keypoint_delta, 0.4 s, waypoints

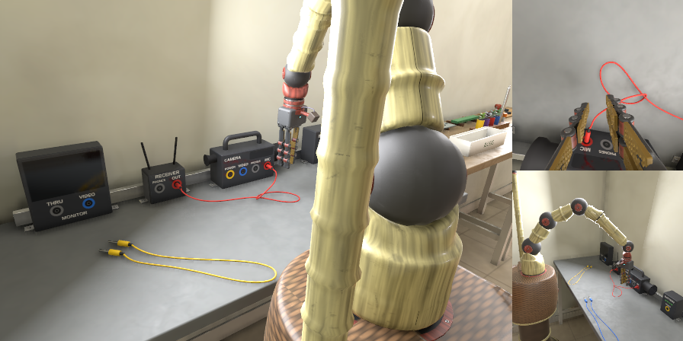R 114 414 1084, -3 100 4, -67 1 -74, 31. Base. Camera 529, 1 39 92, 100 -2 0

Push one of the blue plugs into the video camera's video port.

R559499400479500503527499478 B500500500
